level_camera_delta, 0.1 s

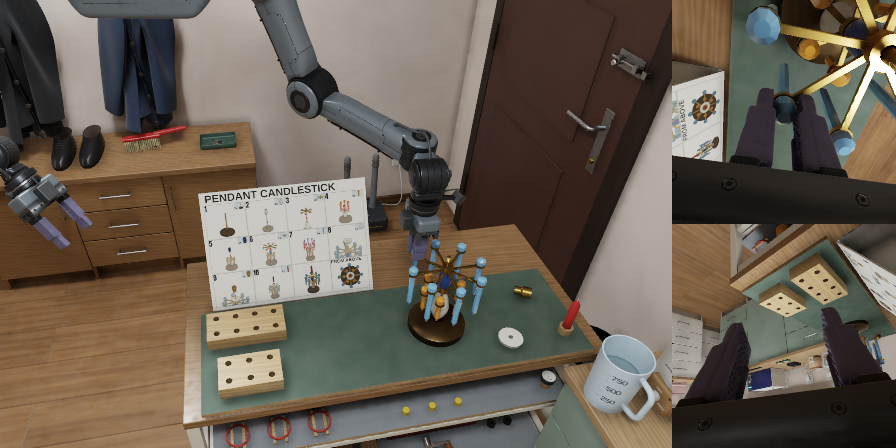R -545 717 853, 58 79 -20, 32 0 95, 60. L 197 801 901, -2 100 -1, 20 0 -98, 19. Base. Camera 1016, 1 63 78, 100 -2 0

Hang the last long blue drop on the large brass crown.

R500500500 L500500500500500500515 B500500500
